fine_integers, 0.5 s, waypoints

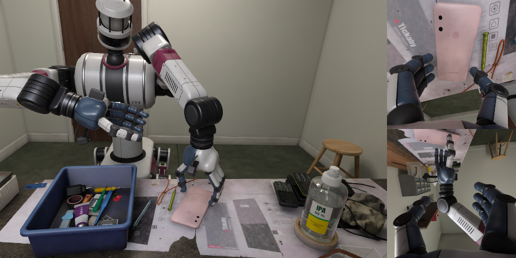R 700 136 213, 0 94 -34, -100 0 0, 89, tips 0 -54 145, 23 52 147, 0 53 146, -23 52 147. L 719 303 36, -4 3 -100, -45 -89 -1, 73, tips 0 47 145, 23 -44 146, 0 -44 147, -23 -43 146. Camera 1277 206 431, -93 12 -35, 10 99 6
69952,13591,21301,-14571,14632,10244,8908,0,-5399,14528,2303,5195,14668,0,5279,14629,-2303,5233,14668,71873,30348,3594,-30361,7252,663,7313,0,4698,14479,2303,-4387,14638,0,-4385,14655,-2303,-4272,14638

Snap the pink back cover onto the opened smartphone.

69962,13602,21301,-14571,14631,10243,8913,0,-5434,14524,2303,5228,14666,0,5246,14631,-2303,5249,14669,73634,29229,3516,-30474,7139,10,5164,0,3545,14487,2303,-3422,14745,0,-3284,14658,-2303,-3391,14745
